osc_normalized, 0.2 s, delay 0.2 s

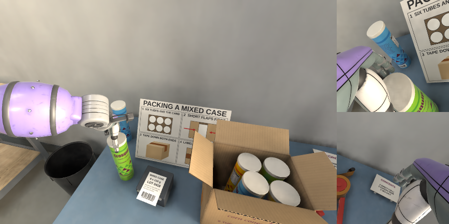R 521 -450 401, 0 0 -100, 98 -17 0, 96, tips 15 -12 123, 21 106 124, 4 106 125, -13 107 122. L 444 347 241, -6 -4 -100, -81 -58 7, 88, tips 15 5 124, 24 -98 125, 6 -98 125, -10 -40 66. Base. Head 20 38. Camera 134 30 681, 74 27 -62, 34 -94 0

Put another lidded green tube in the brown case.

[0.000, 0.000, 0.000, 0.000, 0.000, 0.000, -1.00, 0.000, 0.000, 0.000, 0.000, 0.000, 0.000, 0.000, 0.000, 0.000, 0.000, 0.000, 0.000, 0.000, 0.000, 0.000, 0.000, 0.000, 0.000, -0.67, 0.000, -0.034, 0.000, 0.000, 0.026, 0.000, 0.000, 0.026, 0.000, 0.000, 0.000, 0.000, 0.000, 0.000, 0.000, 0.000, 0.000]
